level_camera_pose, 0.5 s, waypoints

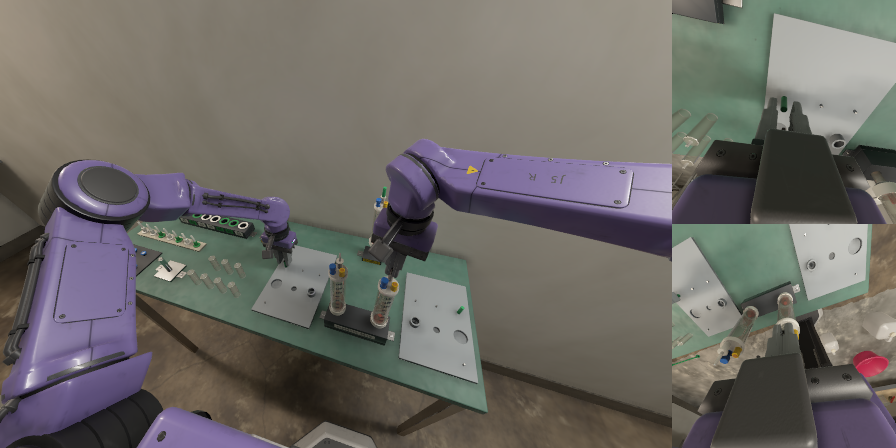R 115 368 270, 0 100 0, 89 0 -46, 4. L -172 595 468, -1 100 0, 96 0 -30, 21. Base. Camera 644, 0 68 73, 100 0 0
R529592317500600500589500454004 L457649367499600500596500470021 B500500500

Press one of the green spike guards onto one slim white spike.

R529597317500600500589500454000 L457652367500600500596500470021
